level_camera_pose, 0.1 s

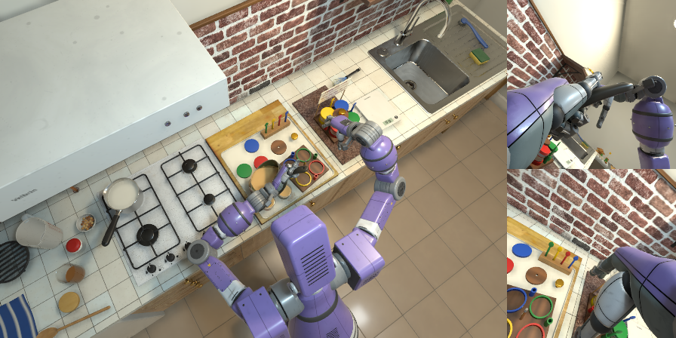R 324 1083 614, -3 100 7, -43 -7 90, 96, tips 15 -12 123, 24 101 126, 6 107 125, -10 40 66. L 211 1100 458, 100 -1 5, 5 43 -90, 0, tips 66 -95 79, 22 -41 65, 5 -37 60, -12 -43 60. Base. Camera 1411, 1 92 40, 100 -1 0
R581771404497600507457493590096t500500500i500500500m500500500r500500500 L553775364600499505505543410000t500500500i500500500m500500500r500500500 B500500500

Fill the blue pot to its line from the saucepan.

R581771403i500504499r500500499 L553775364600502505504544410000t498500501i500498496m500496495r500498497
